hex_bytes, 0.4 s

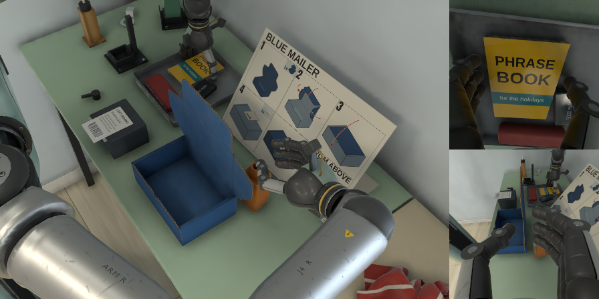R 84 719 536, -54 35 77, 82 0 57, 23, tips 0 -21 145, 23 19 147, 0 19 147, -23 19 147. L -78 1016 1129, -1 100 0, 59 1 -81, 115, tips 0 67 145, 23 -65 147, 0 -65 147, -23 -65 147. Base. Camera 1041, 0 79 62, 100 0 0

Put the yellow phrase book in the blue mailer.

800800800800800800D1A8008008008008008008008008008008008007FA7FE82F80080080016C800800800800800800800800800800800800800800800
